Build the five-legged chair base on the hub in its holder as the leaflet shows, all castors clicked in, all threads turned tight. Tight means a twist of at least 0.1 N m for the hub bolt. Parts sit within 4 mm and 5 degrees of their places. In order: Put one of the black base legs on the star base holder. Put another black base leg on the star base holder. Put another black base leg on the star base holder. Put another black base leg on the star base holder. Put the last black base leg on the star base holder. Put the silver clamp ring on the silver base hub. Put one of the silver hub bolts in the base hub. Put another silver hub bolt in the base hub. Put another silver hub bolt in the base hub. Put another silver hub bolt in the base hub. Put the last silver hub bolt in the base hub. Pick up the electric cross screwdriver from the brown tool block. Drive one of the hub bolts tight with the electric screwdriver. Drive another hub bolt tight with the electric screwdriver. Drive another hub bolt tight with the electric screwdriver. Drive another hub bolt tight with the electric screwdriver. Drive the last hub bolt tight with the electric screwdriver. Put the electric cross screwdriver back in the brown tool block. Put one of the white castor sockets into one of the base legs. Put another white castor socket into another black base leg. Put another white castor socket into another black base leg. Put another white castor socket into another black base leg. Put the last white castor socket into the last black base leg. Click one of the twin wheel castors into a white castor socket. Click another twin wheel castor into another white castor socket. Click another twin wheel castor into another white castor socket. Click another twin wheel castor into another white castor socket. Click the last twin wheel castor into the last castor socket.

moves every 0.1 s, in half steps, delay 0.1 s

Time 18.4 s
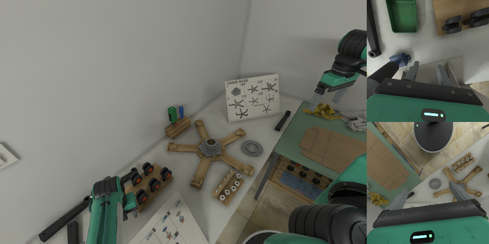C540 R624598382500600500407499464110e710565410 L437672314499600500591501541048e473599229

B517539506
R490498498501500498500 B521548508
B524555509
B526560510
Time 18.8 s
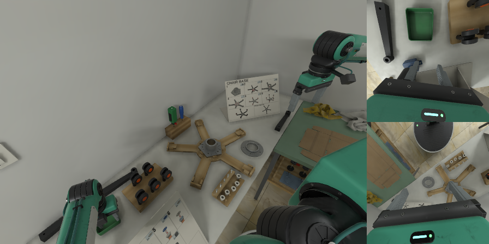C540 R603598383500600500407500462110e692565412 L417673311499600500590500543048e457598227

B527561510
B526559510
B524555509
B521549509
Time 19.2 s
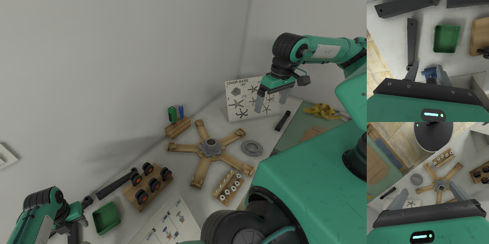C540 R572598383500600500409500459110e661565415 L389674306500600500589500546048e432599223

B518540507
B513529505
B507517503
hold
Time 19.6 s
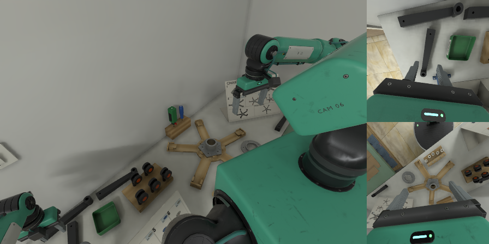C540 R554598382500600500409500458110e640565416 L372674302500600500588500547048e415599220

hold
hold
hold
hold
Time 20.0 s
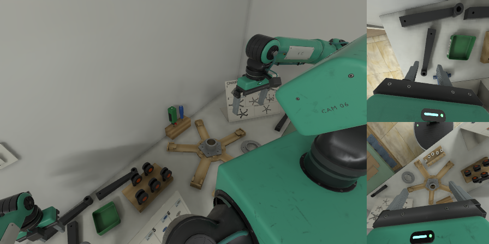C540 R555598382500600500409500458110e638565416 L372672302499600500588501547048e413599219

hold
hold
hold
hold
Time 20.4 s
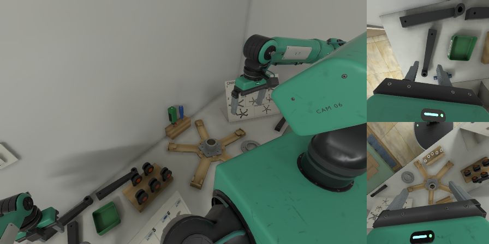C540 R554598382500600500409500458110e638565416 L372673301500600500588500547048e413599219

hold
L503514497
L506532496e492484510
L507560494e485476522
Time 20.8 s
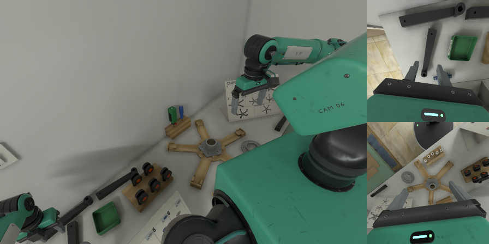C540 R554598382500600500409500458110e638565416 L372675301500600500588500547048e413598219

L509582495e479476530
L509584495e482486534
L508572497e482492534
L505550498
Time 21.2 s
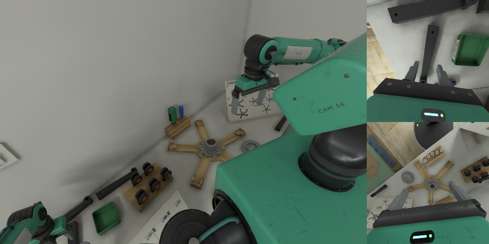C540 R554598382500600500409500458110e638565416 L373692301500600500588500547048e410594224

L505534498
L503516497500498500500
hold
L503496499
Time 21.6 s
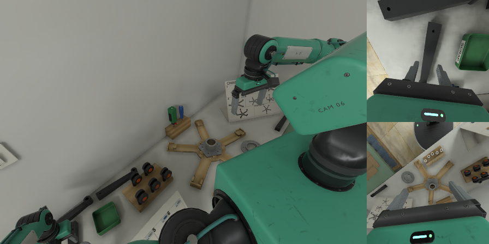C540 R554598382500600500409500458110e638564416 L374698300500600500588500548048e408594228

hold
hold
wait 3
L500514504
L497534507501502503500
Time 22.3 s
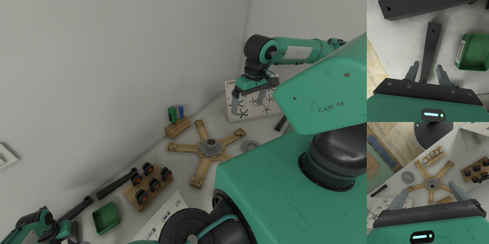C540 R554598382500600500409500458110e638564416 L374698300500600500588500548048e408594228

L495548507
L498550504e486508540
L502538501e492510529
L503524499e496510520
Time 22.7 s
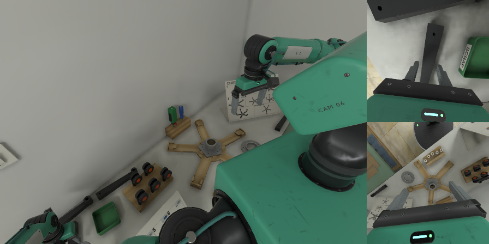C540 R554598382500600500409500458110e638565416 L373707302499600501588501547048e405594235

hold
hold
hold
L503498499500500500460
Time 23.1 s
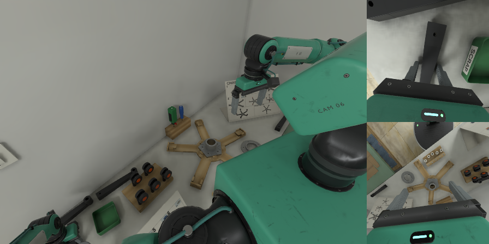C540 R554598382500600500409500458110e638565416 L373711302499600501588500547048e405595237

L503498499500500500460
L503498499500500500460
L503496499500500500490
L503496499500500500490
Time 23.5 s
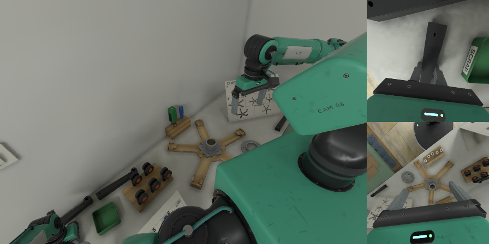C540 R554598382500600500409500458110e638565416 L373711302499600501588500547031e405595237

L501496498500500500490
hold
hold
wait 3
L504474502
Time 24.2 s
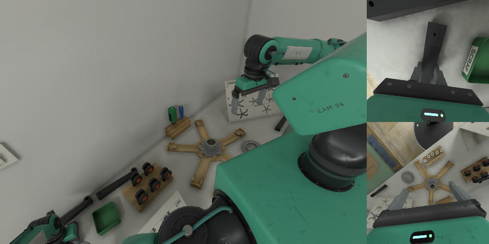C540 R554598382500600500409500458110e638565416 L373711302499600501588500547031e405595237

L504448502
L504414502
L509392506
L528388531501498498500
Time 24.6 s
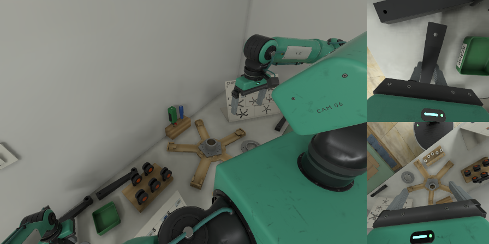C540 R554598382500600500409500458110e638565416 L373699302499600501588500547031e407594232

L553404560501496498500
L575434586501496498500
L584462601501496498500
L594484605502494496500
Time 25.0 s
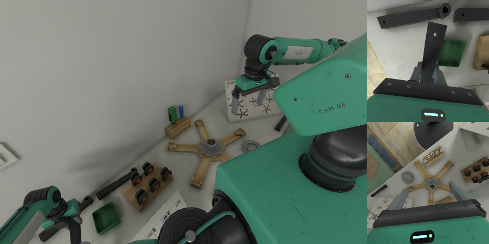C540 R554598382500600500409500458110e638565416 L384682316500600501587499549031e408593229

L599492603502494496500e468498584
L606496595502494496500e473496588
L611494588503494497500e477494590
L616496581503494497500
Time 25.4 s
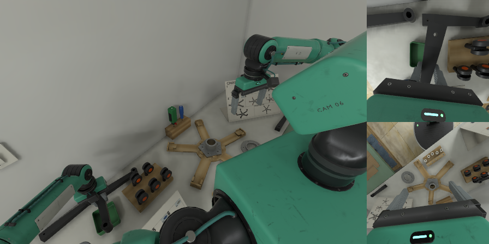C540 R554598382500600500409500458110e638564416 L405681336502600502584497554031e402593245

L618496576503494497500
L624498572502494496500
L626496568502494496500e495502608
L628496563503494497500e501502608
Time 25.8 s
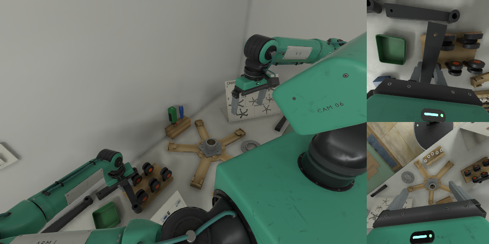C540 R554598382500600500409500458110e638565416 L429681352504600504582495557031e399593264

L629496559503492497500e507504611
L629496554503492497500
L631496555502494496500
L632496553502494496500
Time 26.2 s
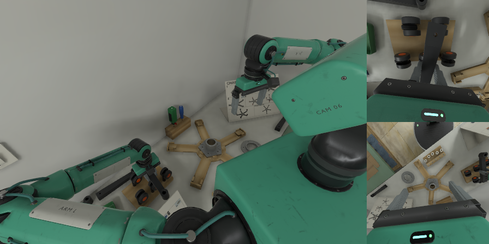C540 R554598382500600500409500458110e638565416 L456681364505600506578492562031e401594287

L632498551503494497500e539512622
L632496551503494497500e550514622
L630496553503494497500e558516618
L632498553503494497500e568522616
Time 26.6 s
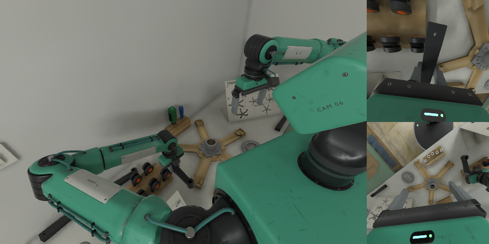C540 R554598382500600500409500458110e638564416 L483681375507600507575490565031e409597312

L631498551503494497500e574518610
L631496551503494497500e585518605
L631496551503494497500e590524597
L628496552503494497500e596524588
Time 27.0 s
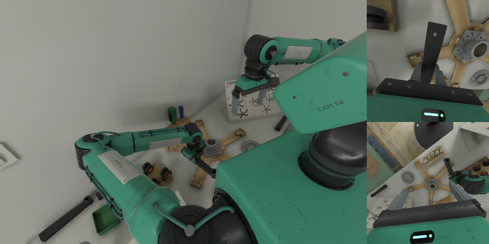C540 R554598382500600500409500458110e638564416 L510681386508599509572488568031e424601336

L628496552503492497500e603522582
L628500552503492497500e607518576
L628508552503494497500e613522567
L622524550503494497500e614532555
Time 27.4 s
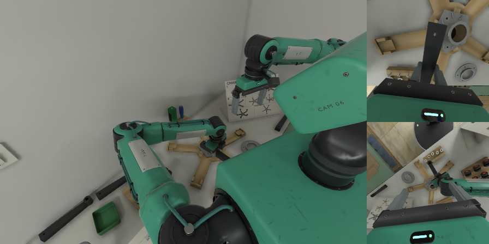C540 R555598383500600500409500458110e638564416 L537681397509599511568486572031e446605353

L611544545503494497500e611546541
L578564532e585546524
L543574517
L513564505503500499500
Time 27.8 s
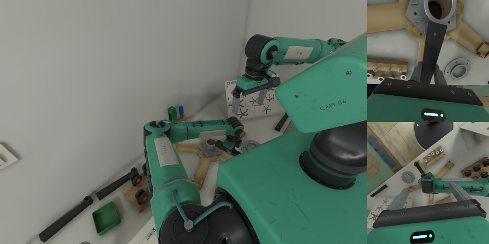C540 R555598383500600500409500458110e638564416 L558692405510599512565484574031e468613363

L500546500
L494524498
L496508498
hold
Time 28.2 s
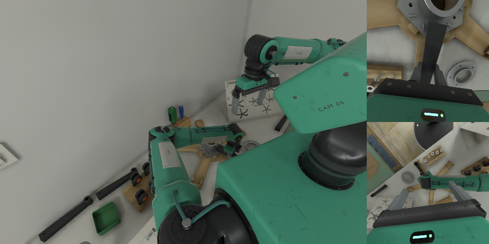C540 R554598382500600500409500458110e637564416 L559700406510599513565483574031e472619362

hold
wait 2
L497496497
L495498496
L495498496
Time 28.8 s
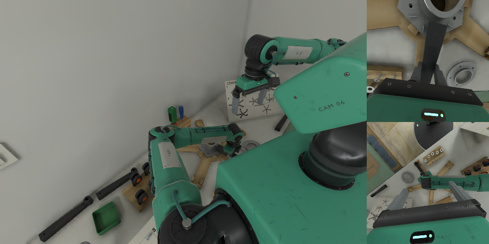C540 R555598383500600500409500458110e638564416 L559700406510599513565483574031e472619362

hold
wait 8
L502496496
hold
hold
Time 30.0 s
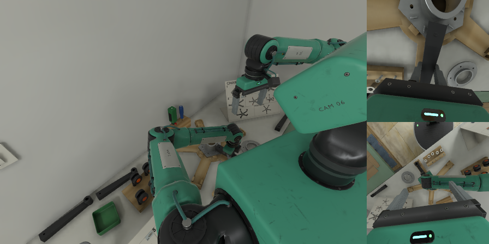C540 R555598383500600500409500458110e638564416 L558701406510599513565483574031e471620362

hold
L495502502
L490506504501500498500
L490510503
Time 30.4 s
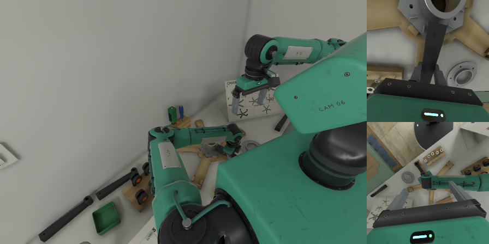C540 R555598382500600500409500458110e638564416 L558701406510599513565483574031e471620362

L494512498
L496510494499500502500
L495504491497500503500
L499500493491500507500
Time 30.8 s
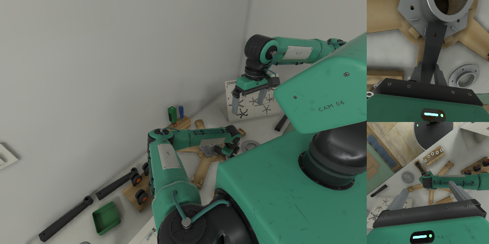C540 R555598382500600500409500458110e638564416 L557704406510599513565484574031e471621361

L500502496484500513500
L501502498483500515500
L500502500487500512500e540494512
L501500498493500508500
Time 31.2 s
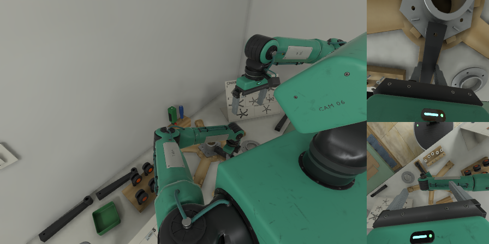C540 R555598383500600500409500458110e638564416 L557705406501600503566497575031e477621363

L501500498
hold
hold
L501498498500500500515
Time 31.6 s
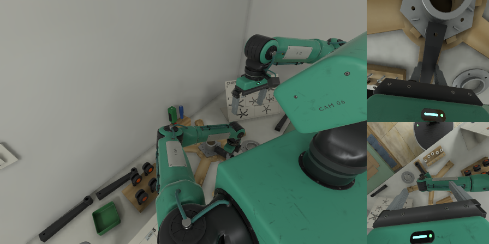C540 R554598382500600500409500458110e637564416 L557705406499600500566500575031e480620364

hold
hold
hold
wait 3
L499472497
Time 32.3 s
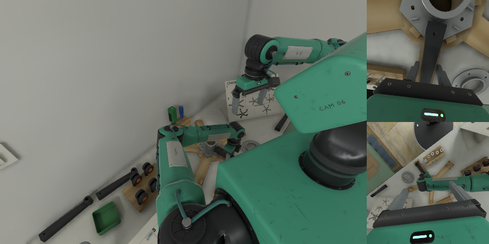C540 R555598382500600500409500458110e638564416 L557705406499600500566500575046e480620364

L491450496502498501500
L453444489502488501500
L411456479500476500500e412468484
L379468473498468499500
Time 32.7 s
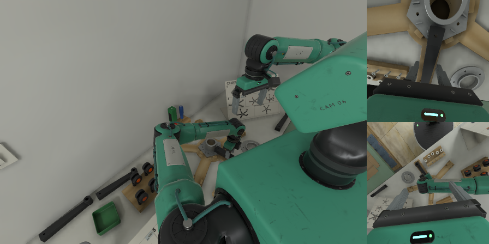C540 R555598383500600500409500458110e638564416 L554697406499600501564500577046e475616364

L367474472498464499500
L363478470500464500500e385480447
L364480469500464500500e390476441
L364480469500464500500
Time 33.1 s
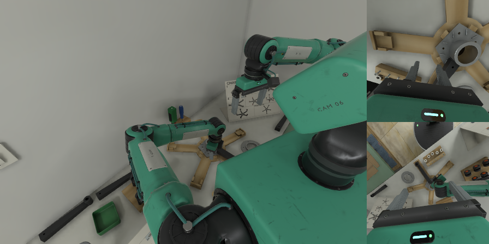C540 R554598382500600500409500458110e638564416 L528691401499600501543500590046e450611355

L366482469498464499500
L363480470498462499500e406480419
L364480469499462502500e416478419
L366480469499464502500e424480415
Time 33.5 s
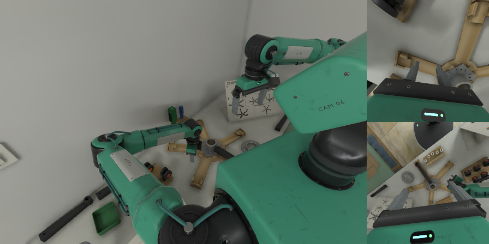C540 R555598382500600500409500458110e638564416 L499688395500600500518500598046e429607339

L366482469500464500500e432484412
L363480470500464500500e436480407
L365480471500464500500e448482414
L367480472500464500500e455482415
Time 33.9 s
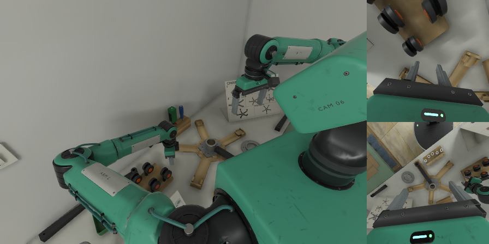C540 R554598382500600500409500458110e638564416 L471684389500600500492500600046e413602320

L367480472500464500500e462484418
L368480470500464500500e469484423
L368480470499464502500
L368486470499464502500
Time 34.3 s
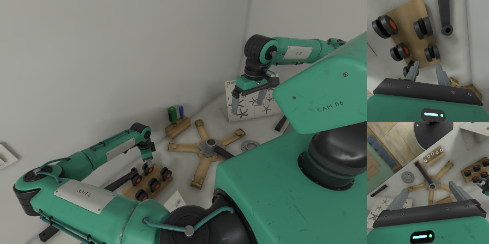C540 R554598382500600500409500458110e638564416 L443680383500600500466500594046e405598302

L365494471499464502500
L371518472500464500500
L383540474500468500500e495510474
L425564483500480500500
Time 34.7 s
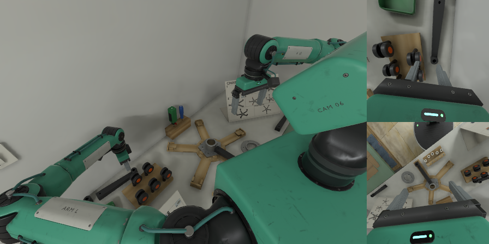C540 R554598382500600500409500458110e638564416 L415680378500600500443500582046e401598289

L463576491499490502500
L491568496
L501546498
L504522500502500501500
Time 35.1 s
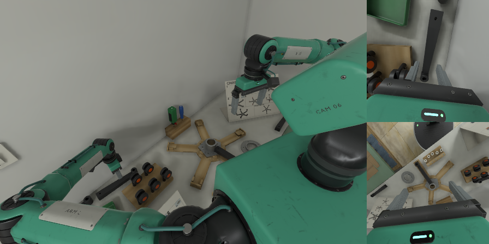C540 R554598382500600500409500458110e638565416 L404694376500600499435501576046e402603289

hold
hold
hold
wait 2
L504496500
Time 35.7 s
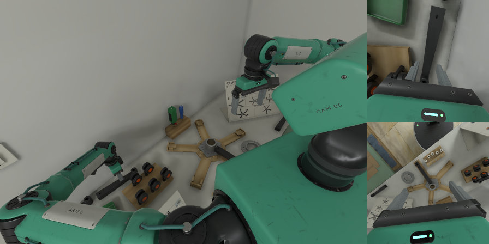C540 R554598382500600500409500458110e638565416 L404697376500600500435500576046e402605290

hold
L504496502
hold
hold
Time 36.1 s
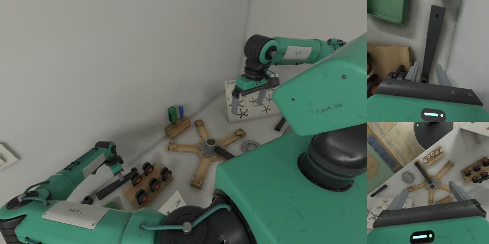C540 R554598382500600500409500458110e638565416 L404697376500600500435500576046e402605290

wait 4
L501518498
L501540498
L502554496
L501554498e510522519
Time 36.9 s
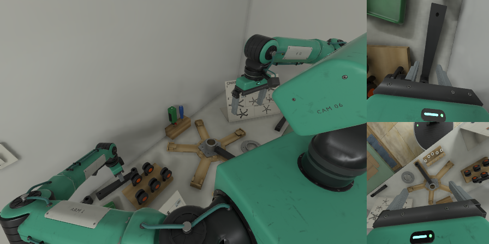C540 R554598382500600500409500458110e638565416 L404701376500600500435500576046e402607291

L503542499
L503524499
L503510497
hold
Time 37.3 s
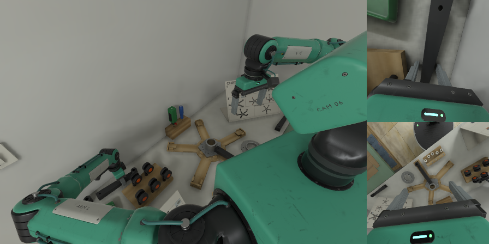C540 R554598382500600500409500458110e638564416 L404710376500600500435500576046e404610293

hold
L503498499502498501460
L503498499502498501460
L501498498499500502465
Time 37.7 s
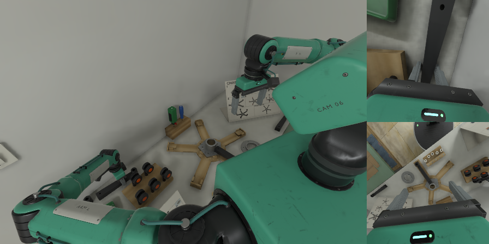C540 R554598382500600500409500458110e638564416 L404711376500600501434500575029e404611293

hold
hold
L501498498500500500500
hold
